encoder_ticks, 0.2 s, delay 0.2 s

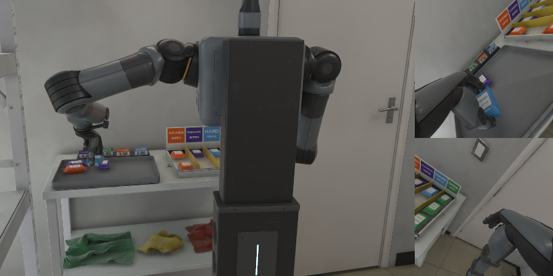R joints 9 -3 14 143 3 -115 -10, 423 -315 252, 0 0 -100, 100 0 0, 96, tips 17 -13 122, 29 106 123, 6 107 125, -18 107 121. L joints -50 64 20 122 62 -37 3, 358 499 83, -1 0 -100, -100 8 1, 57, tips 17 -10 124, 27 -83 125, 6 -83 124, -13 -42 59. Torso joints 759. Base. Camera -1057 233 511, 97 -11 -24, -10 -99 2
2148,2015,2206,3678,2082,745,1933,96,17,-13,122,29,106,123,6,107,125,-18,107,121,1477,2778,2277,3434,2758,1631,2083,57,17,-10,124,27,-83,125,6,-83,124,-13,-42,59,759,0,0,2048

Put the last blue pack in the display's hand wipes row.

2148,2015,2207,3678,2083,745,1933,96,17,-13,122,29,106,124,6,107,125,-18,107,121,1613,2706,2107,3536,2453,1516,2335,52,17,-12,124,27,-82,125,6,-80,124,-13,-41,62,759,0,0,2048
